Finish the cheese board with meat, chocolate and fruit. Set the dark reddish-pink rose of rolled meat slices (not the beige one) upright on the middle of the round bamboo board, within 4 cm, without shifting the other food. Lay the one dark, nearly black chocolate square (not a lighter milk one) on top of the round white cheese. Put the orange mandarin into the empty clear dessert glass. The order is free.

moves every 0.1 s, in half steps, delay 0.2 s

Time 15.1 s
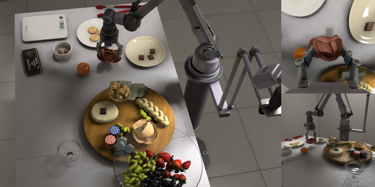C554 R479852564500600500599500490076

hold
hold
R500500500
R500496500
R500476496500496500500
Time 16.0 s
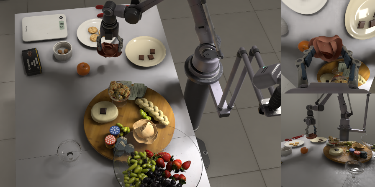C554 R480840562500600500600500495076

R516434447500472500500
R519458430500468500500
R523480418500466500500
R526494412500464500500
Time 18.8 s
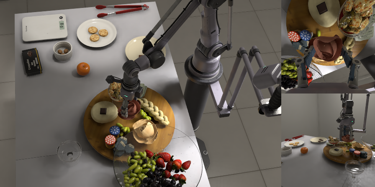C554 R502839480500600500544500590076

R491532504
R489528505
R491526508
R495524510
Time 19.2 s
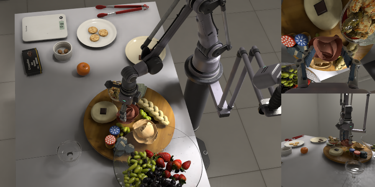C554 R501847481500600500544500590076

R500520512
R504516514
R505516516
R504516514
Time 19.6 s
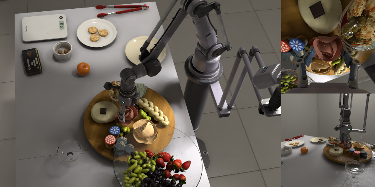C554 R500852483500600500544500590076

R503510508
R501506502
hold
R500500500500500500509
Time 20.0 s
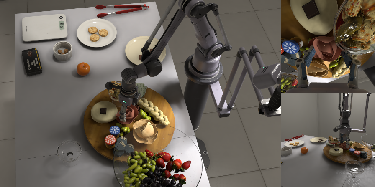C554 R501855486500600500544500590076

hold
hold
hold
hold
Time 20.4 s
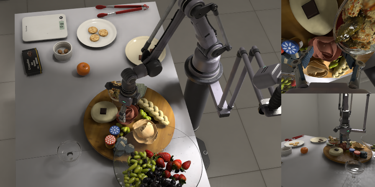C554 R501855486500600500544500590085

hold
R501476497
R501450494
R503430493
R501418494
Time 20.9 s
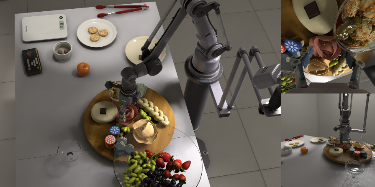C554 R501851485500600500544500590085

R495410503
R488410518500498500500
R469434544500488500500
R449464569501478502497
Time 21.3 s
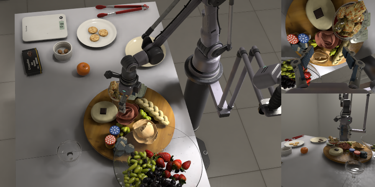C554 R500833485500600500543500590085

R439486582499474503500
R437496586500476500496
R439500587500476500500
R439500587501476502500
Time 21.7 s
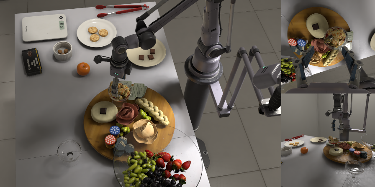C554 R490826501500600499529501596081

R437500586501476502500
R437500586501476502500
R438500585501476502500
R438500585503476501496
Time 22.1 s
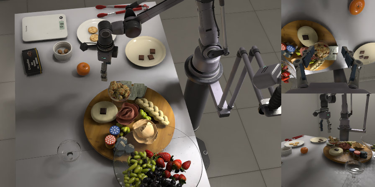C554 R476826520500600499511501599081

R438500585503478501500
R438502585501476502496
R440516581501474502500
R446534575501476502500
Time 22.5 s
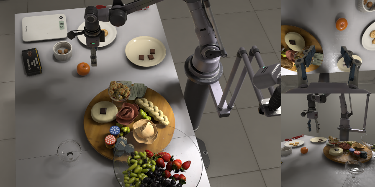C554 R463826539500600500493500600076

R463562553501482502500
R480584527500488500500
R492582510500492500500
R498564501501494502500
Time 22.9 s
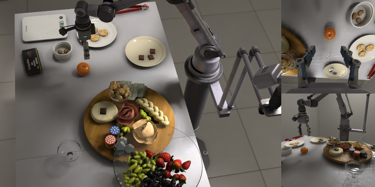C554 R453836553500600499477501597076

R502536499
hold
R500500500
hold
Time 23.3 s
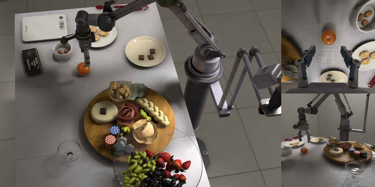C554 R453848553500600500474500596076

R497502499
R492516498
R484530498
R484540498
R487544499
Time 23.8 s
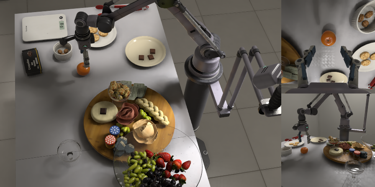C554 R451850553500600500474500597076

R492542498
R494538499
R498532501
R500524500
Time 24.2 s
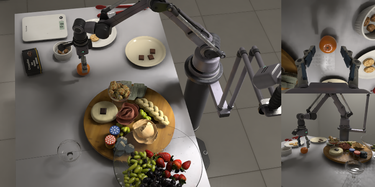C554 R449859553500600500474500597076

R500514500
hold
hold
R500500500500500500480
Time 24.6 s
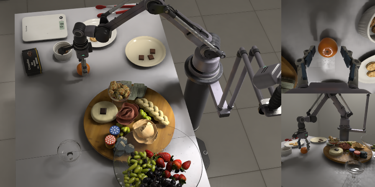C554 R449864553500600500474500597076

hold
hold
hold
hold
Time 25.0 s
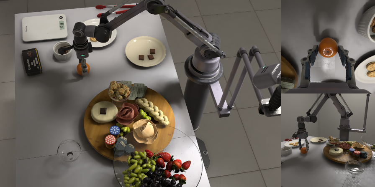C554 R449864553500600500474500597059

hold
R500498500
R500482500
R499464498
R501448494
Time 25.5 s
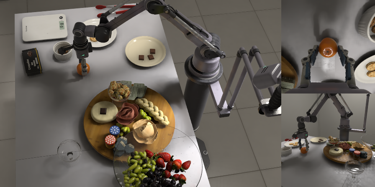C554 R449863553500600500474500597058

R501440490
R500442486
R499450487
R500470493
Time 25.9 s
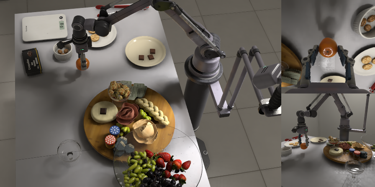C554 R449852551500600500474500597058

hold
R500498500
hold
R499496498
R499480487
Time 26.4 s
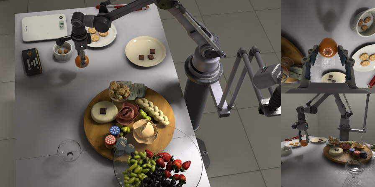C554 R449846550499600500474500597058

R499464469
R499458443
R498460420
R498472404
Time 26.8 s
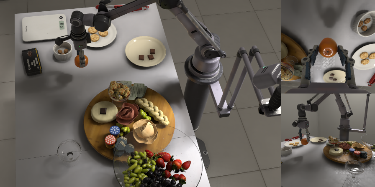C554 R448841545500600500474500597058

R497488400
R496498398499500498500
R496500398
R498500397
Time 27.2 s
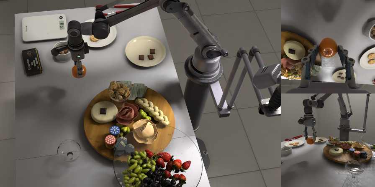C554 R448836524500600500474500597058

R498500397
R496500398
R496500398
R495498396
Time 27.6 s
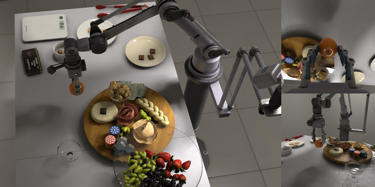C554 R447836502500600500474500597058

R497498395
R496500398500500500500
R496500398
R496500398
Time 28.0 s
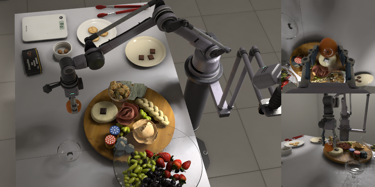C554 R446836479500600500474500597058

R497500395
R496502398
R497504402
R496510417
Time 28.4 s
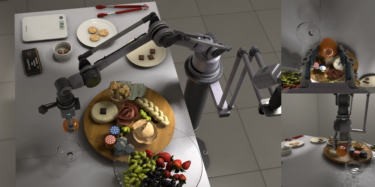C554 R445836456500600501474500597058

R498516437
R497512466
R500504488
hold
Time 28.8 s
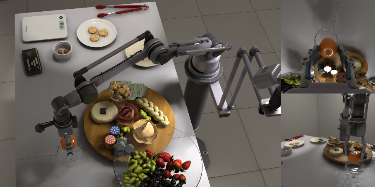C554 R445839440500600500474500597058

hold
hold
hold
R498516497
R497534495
